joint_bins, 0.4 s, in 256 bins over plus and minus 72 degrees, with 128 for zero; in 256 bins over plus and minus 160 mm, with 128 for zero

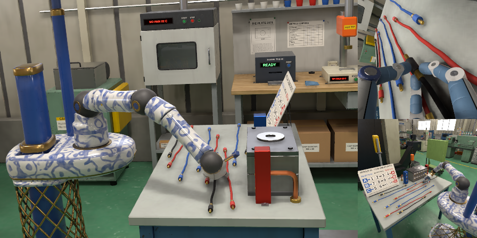R joints 40 76 8 55 43 90 43, 564 -137 864, 8 89 -45, -5 -45 -89, 13, tips 0 -19 144, 12 5 145, -11 3 144. Torso joints 559. Base. Camera 529 -1839 1525, -5 97 -26, 100 4 -6

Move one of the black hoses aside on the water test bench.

129 129 129 127 129 129 128 0 128 129 128 128 128 128 129 127 128 128 128 128 128
